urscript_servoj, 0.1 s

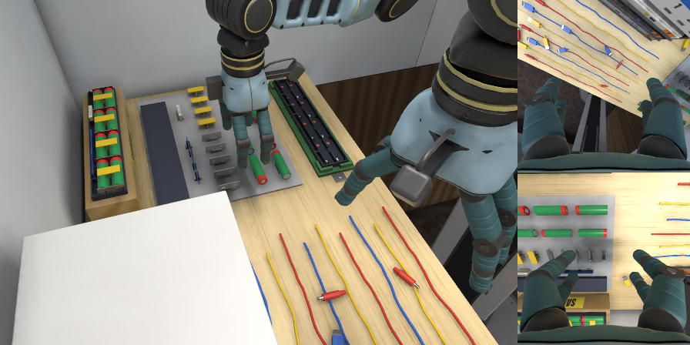R joints -6 22 14 106 23 -104 -67, 369 -391 123, 0 0 -100, 50 87 0, 77, tips 19 -46 131, 19 48 132, -19 48 132, -19 -48 132. L joints 79 -2 -87 71 -101 89 -17, 457 -84 268, 0 0 -100, 0 -100 0, 112, tips 19 66 131, 19 -66 131, -19 -66 131, -19 66 131. Torso joints 862. Base. Camera 716 -43 561, -51 -46 -73, -68 73 0
servoj([-0.1127, 0.3773, 0.2454, 1.8557, 0.4046, -1.8136, -1.1688]) # right
rq_move(79) # right
set_thumb([0.019, -0.046, 0.131]) # right
set_index([0.019, 0.048, 0.132]) # right
set_middle([-0.019, 0.048, 0.132]) # right
set_ring([-0.019, -0.048, 0.132]) # right
servoj([1.3795, -0.0316, -1.5271, 1.2410, -1.7688, 1.5558, -0.3008]) # left
rq_move(0) # left
set_thumb([0.019, 0.066, 0.131]) # left
set_index([0.019, -0.066, 0.131]) # left
set_middle([-0.019, -0.066, 0.131]) # left
set_ring([-0.019, 0.066, 0.131]) # left
set_torso([0.862])
set_base([0.000, 0.000, 0.0000])

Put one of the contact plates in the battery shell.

servoj([-0.1013, 0.3765, 0.2317, 1.8076, 0.3968, -1.7738, -1.1762]) # right
rq_move(122) # right
set_thumb([0.019, -0.035, 0.131]) # right
set_index([0.019, 0.037, 0.132]) # right
set_middle([-0.019, 0.037, 0.132]) # right
set_ring([-0.019, -0.037, 0.132]) # right
set_base([0.000, 0.000, 0.0002])
